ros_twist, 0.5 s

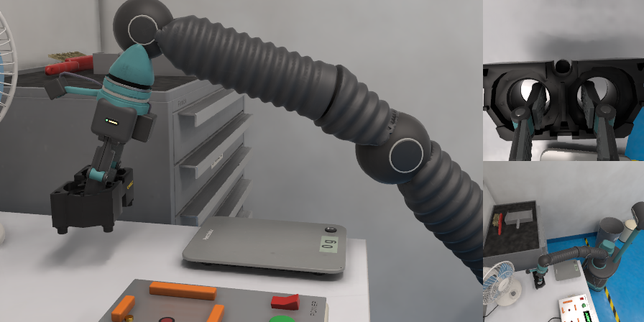R 696 -327 93, 25 -19 -95, -60 -80 0, 39. Camera 954 411 327, -54 -80 -24, -83 56 1

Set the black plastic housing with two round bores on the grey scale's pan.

twist: {linear: {x: -0.088, y: 0.051, z: 0.006}, angular: {x: 0.02, y: 0.02, z: 0.00}}
gripper: {position: 0.001}
